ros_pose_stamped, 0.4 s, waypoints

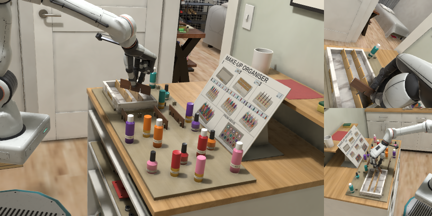R 533 234 136, 3 5 -100, 40 91 6, 0, tips 21 56 176, 33 77 178, 9 77 178, -14 60 80, -31 60 72. Camera 702 -1221 668, -3 92 -40, 99 7 8
pose: {position: {x: 0.5331, y: 0.2337, z: 0.1358}, orientation: {x: 0.206, y: 0.978, z: 0.030, w: 0.010}}
gripper: {position: 0.0000}
thumb: {thumb_x: 0.0213, thumb_y: 0.0560, thumb_z: 0.1761}
index: {index_x: 0.0335, index_y: 0.0769, index_z: 0.1781}
middle: {middle_x: 0.0089, middle_y: 0.0771, middle_z: 0.1779}
ring: {ring_x: -0.0142, ring_y: 0.0604, ring_z: 0.0798}
little: {little_x: -0.0310, little_y: 0.0595, little_z: 0.0721}

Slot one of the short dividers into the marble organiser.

pose: {position: {x: 0.5000, y: 0.3096, z: 0.1353}, orientation: {x: -0.008, y: 0.999, z: 0.037, w: -0.001}}
thumb: {thumb_x: 0.0223, thumb_y: 0.0644, thumb_z: 0.1733}
index: {index_x: 0.0329, index_y: 0.0735, index_z: 0.1767}
middle: {middle_x: 0.0082, middle_y: 0.0728, middle_z: 0.1762}
ring: {ring_x: -0.0144, ring_y: 0.0608, ring_z: 0.0797}
little: {little_x: -0.0304, little_y: 0.0595, little_z: 0.0719}
